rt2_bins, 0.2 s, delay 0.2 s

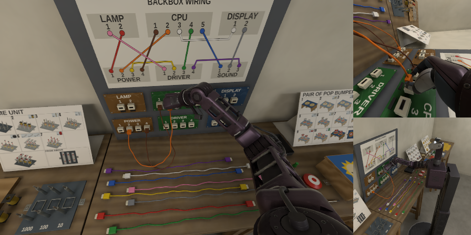R 601 -201 1118, 65 -15 -74, 24 97 2, 5, tips 14 27 104, 13 53 105, 5 38 53, -8 36 47, -18 36 42. Base. Head -23 43. Camera 124 -34 1527, 67 -28 -68, -39 -92 0

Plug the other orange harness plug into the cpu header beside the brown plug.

0 129 128 126 124 116 128 255 128 128 128 128 128 128 128 128 128 128 128 128 128 128 128 128 128 128 128 128
